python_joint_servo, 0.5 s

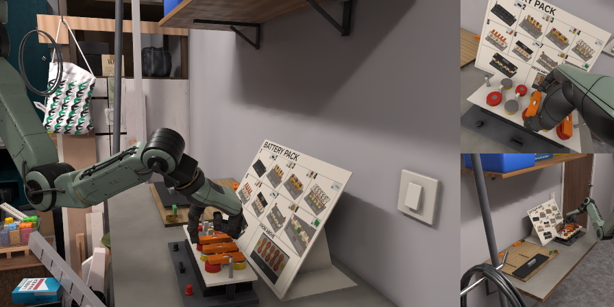R joints 87 30 87 34 -94 -28, 254 -585 95, 18 19 -97, 72 -70 0, 51, tips 19 8 149, 19 103 150, 8 54 79, -13 51 70. Torso joints 670. Base. Camera -422 -1006 453, 85 49 -20, 50 -87 2
arm.servo_j([1.514, 0.520, 1.520, 0.598, -1.649, -0.488])
arm.gripper.move(0.051)
arm.move_thumb(0.019, 0.008, 0.149)
arm.move_index(0.019, 0.103, 0.150)
arm.move_middle(0.008, 0.054, 0.079)
arm.move_ring(-0.013, 0.051, 0.070)
torso.move(0.670)
base.move(0.000, 0.000, 0.000)

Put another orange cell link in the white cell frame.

arm.servo_j([1.500, 0.524, 1.572, 0.600, -1.690, -0.464])
arm.gripper.move(0.058)
arm.move_thumb(0.019, 0.004, 0.149)
arm.move_index(0.019, 0.107, 0.150)
arm.move_middle(0.008, 0.053, 0.089)
arm.move_ring(-0.013, 0.049, 0.079)
